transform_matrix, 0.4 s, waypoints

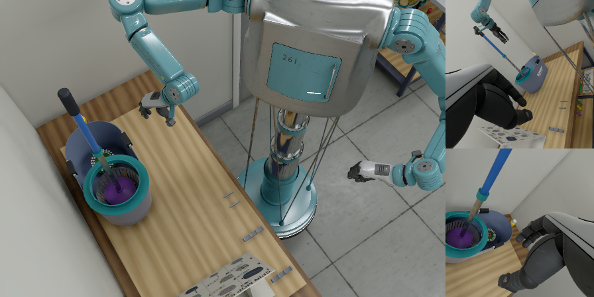R 330 -391 568, 3 2 -100, -13 -99 -3, 64, tips 15 7 124, 22 86 126, 4 86 126. L 300 241 485, 1 -34 -94, -7 94 -34, 2, tips 15 -34 124, 16 -59 125, 6 -44 74. Base. Camera 956 50 1775, -43 -16 -89, -31 95 -2
right matrix: 0.991 -0.133 0.031 0.330 -0.133 -0.991 0.022 -0.391 0.028 -0.026 -0.999 0.568; gripper: 0.064; thumb: 0.015 0.007 0.124; index: 0.022 0.086 0.126; middle: 0.004 0.086 0.126
left matrix: -0.997 -0.070 0.015 0.300 -0.071 0.939 -0.336 0.241 0.010 -0.336 -0.942 0.485; gripper: 0.002; thumb: 0.015 -0.034 0.124; index: 0.016 -0.059 0.125; middle: 0.006 -0.044 0.074
base: 0.000 0.000 0.000

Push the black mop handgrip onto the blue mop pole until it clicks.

done
